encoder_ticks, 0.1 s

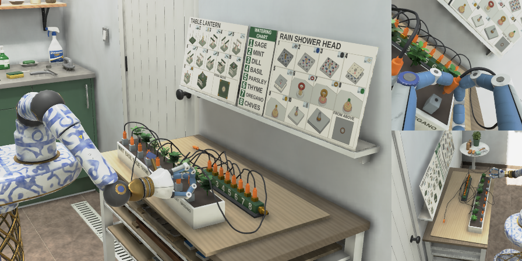R joints 99 68 27 76 -107 -69 123, 379 -545 1010, 100 2 -4, 3 -99 16, 7, tips 0 -14 133, 7 8 131, -5 8 131. Torso joints 576. Base. Camera -369 -1752 1623, 50 81 -31, 85 -53 0
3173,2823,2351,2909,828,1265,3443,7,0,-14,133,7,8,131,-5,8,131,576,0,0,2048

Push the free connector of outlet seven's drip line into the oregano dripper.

3177,2858,2352,2890,826,1242,3411,0,0,-1,124,-5,-3,120,5,-3,121,576,0,0,2048
